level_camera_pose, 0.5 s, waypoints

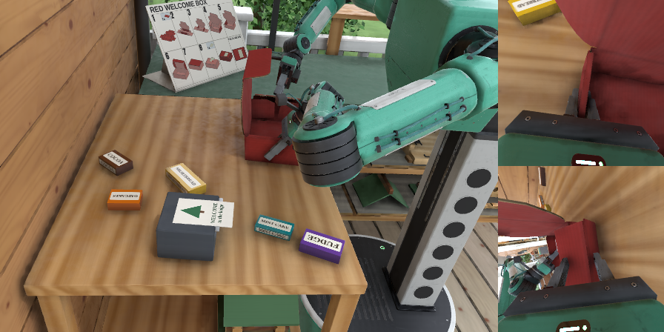R 134 527 1208, -30 56 -77, 3 81 58, 49. L 105 576 938, -58 82 3, 5 0 100, 11. Base. Camera 605, 5 55 83, 100 -8 0
R533632552470556423503581558049 L526644485442582503505500600011 B500500500

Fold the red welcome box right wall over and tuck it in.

R533631551468559425503579561049 L526646484440580502504501600011
